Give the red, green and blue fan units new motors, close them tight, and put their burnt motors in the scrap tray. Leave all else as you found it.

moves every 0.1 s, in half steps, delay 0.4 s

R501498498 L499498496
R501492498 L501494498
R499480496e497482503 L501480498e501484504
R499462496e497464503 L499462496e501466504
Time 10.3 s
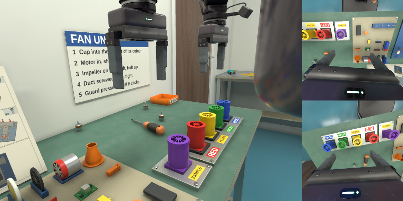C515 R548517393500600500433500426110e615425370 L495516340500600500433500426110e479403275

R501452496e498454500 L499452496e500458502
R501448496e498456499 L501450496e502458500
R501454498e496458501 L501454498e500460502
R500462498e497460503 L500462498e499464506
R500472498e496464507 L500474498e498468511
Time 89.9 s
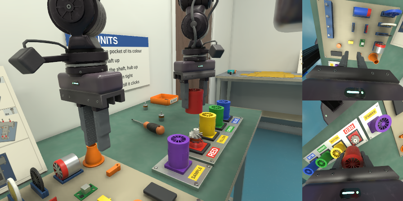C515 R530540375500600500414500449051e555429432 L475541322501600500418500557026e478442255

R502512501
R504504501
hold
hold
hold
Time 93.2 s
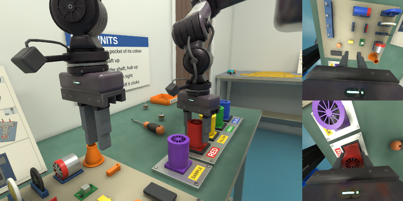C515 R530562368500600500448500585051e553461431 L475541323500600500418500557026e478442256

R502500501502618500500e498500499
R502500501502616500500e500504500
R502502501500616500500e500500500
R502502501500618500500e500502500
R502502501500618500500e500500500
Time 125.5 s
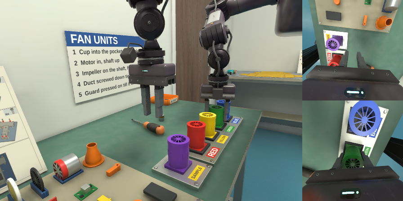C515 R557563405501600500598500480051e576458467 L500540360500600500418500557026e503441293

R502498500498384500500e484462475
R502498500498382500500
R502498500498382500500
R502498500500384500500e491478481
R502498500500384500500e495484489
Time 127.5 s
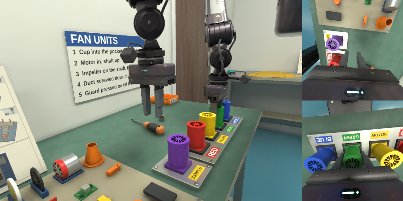C515 R557563405500600500444500417051e566434451 L500540360500600500418500557026e503442292

hold
R502498500500550500500
R502498501500600500500
R504500501500616500500
R502500501500616500500
R502500500500618500500
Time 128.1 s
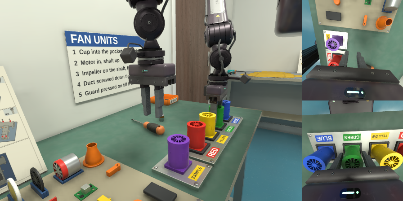C515 R557563405500600500445500416060e566434451 L500541360500600500418500557026e503442292

R502500500500618500500
R502498500500616500500
R502498500500616500500
R504500501500618500500e514532515
R504500501500618500500
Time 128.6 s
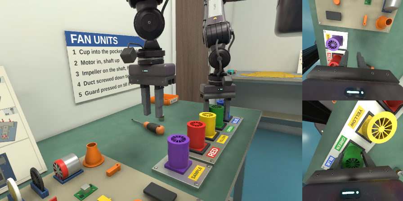C515 R557563405500600500400500506060e570445460 L500540360500600500418500557026e503442292

R502500500500616500500
R502500500502616501500
R502498500502618500500
R502498500500618500500
R502500501500616502500
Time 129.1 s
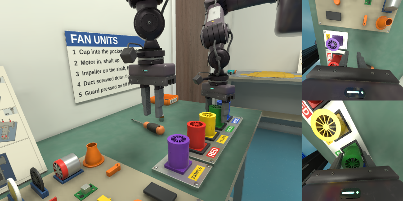C515 R557563405500600499462501593060e575455466 L500540360500600500418500557026e503442292

R502500501500616500500e511520504
R502498500500616500500e502504500
R502498500500616500500e500500498
R504500499500618500500e498498499
R502500500500618500500e500500500
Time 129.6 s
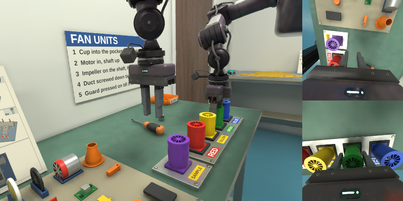C515 R557563405500600500567500575060e580466469 L500541360500600500418500557026e503442292

R502498500500616500500e500500500
R502498501500616500500e502504500
R504500501500618500500e500500500
R504500501500618500500e500500500
R502498500500616500500e497498497
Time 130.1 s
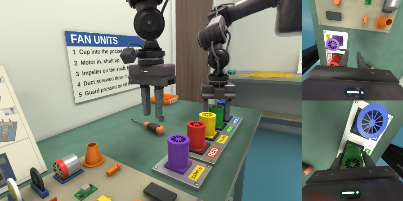C515 R557563405500600500596500472060e580466469 L500541360500600500418500557026e503441293

R502498500500608500486
R502498501500568500500
R502500501500524500500
hold
hold
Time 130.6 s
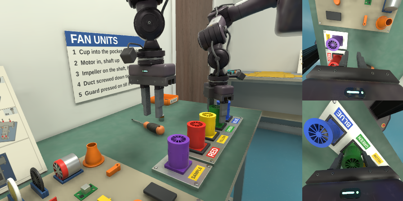C515 R557563405500600500517500401060e580466469 L500541360500600500418500557026e503441293

hold
hold
R502498500500500500494
hold
hold
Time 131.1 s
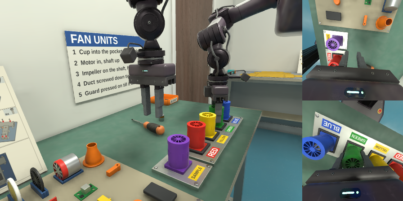C515 R557563405500600500487500401051e581468470 L500540360500600500418500557026e503441293

R502498500500450502500e491482498
R502498500500400502500
R502498500500384500500e482464494
R502498500500384500500
R502498500500382500500e484464492
R504498499500382500500
R504498499500384500500e482462486
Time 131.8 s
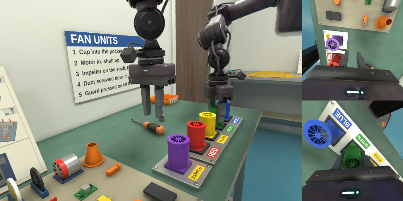C515 R557563405500600500535500406051e579465469 L500540360500600500418500557026e503441293

R502498500500384500500
R502498500500382500500e483462479
R502498500500382500500
R502498500498384500500e485460479
R502498500498384500500
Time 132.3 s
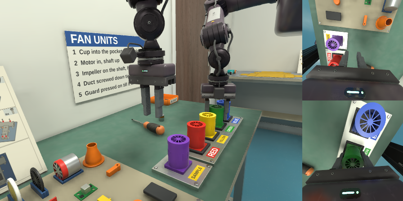C515 R557562405500600500600500490051e575455466 L500541360500600500418500557026e503441293

R502498500500384500500
R502498500500384500500e489472478
R502498500498384500500e495484489
R502498500498382500500
R502498500499382502500e495488489
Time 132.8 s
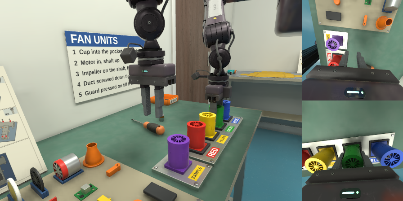C515 R557562405500600500552500586051e570444460 L500541360500600500418500557026e503441293

R502498500500382502500e500502502
R502498500500384500500e504506507
R502498500500384500500e500500498
R502498500500382500500e500500502
R502500500500382500500e501502504
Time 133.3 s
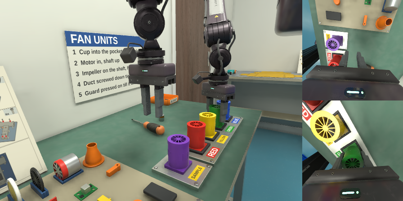C515 R557562405500600500446500584051e568438455 L500540360500600500418500557026e503441293

R502500500498382500500e500498498
R502500500500382500500e500498502
R502498500500382500500
R502498500500392500510
R502498500500432500509
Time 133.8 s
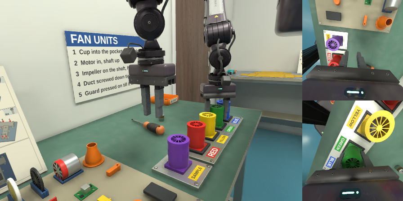C515 R557562405500600500401500488051e568439456 L500540360500600500418500557026e503441293

hold
hold
hold
hold
R504500501
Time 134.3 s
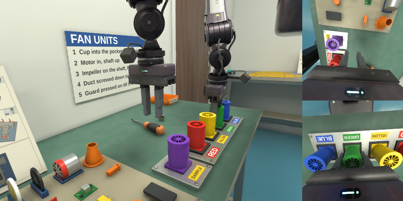C515 R557562405501600500445501417051e567435451 L500541360500600500418500557026e503441292

hold
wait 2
R502500501500548502500
R502500500500598502500
R502498501500616500500
R502498501500618500500
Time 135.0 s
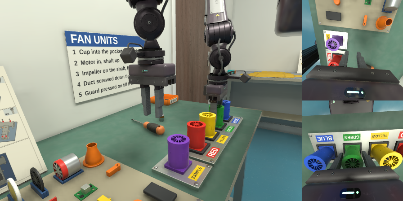C515 R557562405501600500445500417060e567435451 L500540360500600500418500557026e503441293

R502500501500618500500
R502500500500616500500
R502498500500616500500
R502498500500616502500
R502500501500618502500
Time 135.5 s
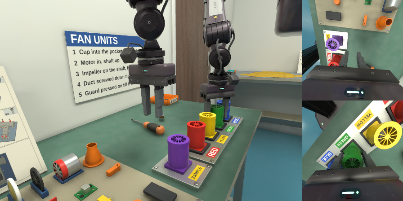C515 R557562405500600500401500484060e570443459 L500540360500600500418500557026e503441293

R502500501500618500500e516534517
R502498500500616500500
R502498500500616500500
R504500501500616500500
R504500501500616500500
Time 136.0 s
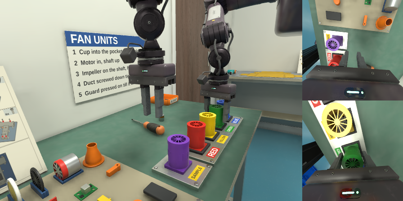C515 R557562405500600500442500582060e575454466 L500540360500600500418500557026e503441293

R502500500500616500500e511526504
R502500500502618500500e502510500
R502498500500618500500e502506500
R504498499500616500500e498496499
R504500501500616500500e497498497
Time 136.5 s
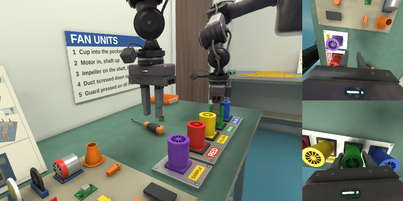C515 R557562405500600500548500588060e580464469 L500541360500600500418500557026e503441293

R502500500500618500500e498496500
R502500500500618500500e502506501
R502498500500616500500e498498499
R504498501500616500500e500500500
R502498501500616500500e500498500
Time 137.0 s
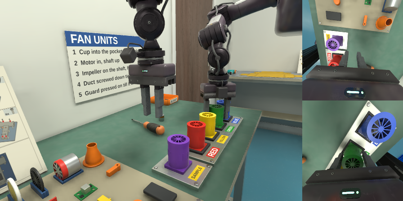C515 R557562405500600500600500495060e580465469 L500541360500600500418500557026e503441293

R502500500500618500500e502504501
R502500500500610500486
R504500501500568500500
R502498501
R502498501500502500500
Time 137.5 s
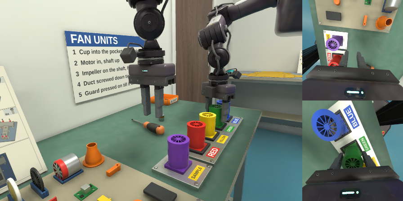C515 R557562405500600500539500408060e580465469 L500540360500600500418500557026e503441293

hold
hold
R502498500500500500494
hold
hold
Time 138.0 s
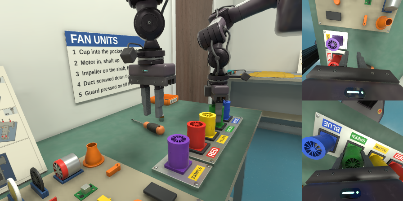C515 R557562405500600500487500401051e581468470 L500541360500600500418500557026e503441293

R502498500500450502500
R502498500500400502500e485470495
R502498500500384500500
R502498500500384500500e484466494
R502498500500384500500
R502498500500384500500e484462492
R502498500500382500500
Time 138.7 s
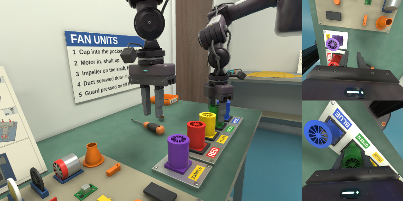C515 R557562405500600500535500406051e580465469 L500540360500600500418500557026e503441293

R504498499500382500500e482460486
R504498499500384500500
R502498500500384500500
R502498500500382500500e482460478
R502498500500382500500
